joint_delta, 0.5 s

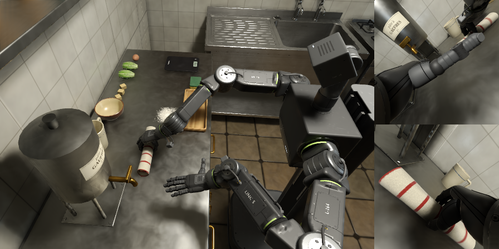R joints 96 4 -114 62 -118 50 -106, 688 29 928, 15 1 -99, 99 6 15, 41, tips 12 13 105, 18 67 106, 3 66 105, -11 67 103, -23 70 92. L joints 119 69 -123 135 44 -64 81, 486 241 993, 22 0 -98, -97 -3 -22, 81, tips 104 -10 31, 23 -121 81, 4 -129 85, -14 -120 85, -33 -101 74. Torso joints 684. Base. Camera 465 655 1759, 6 -69 -72, -100 -10 1

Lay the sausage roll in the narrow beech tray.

R495499497498494496505484t501518496i500488498m500493499r500493500l500492500 L501500500499502500499500t500500500i500500499r499500499l500500500 B500500500
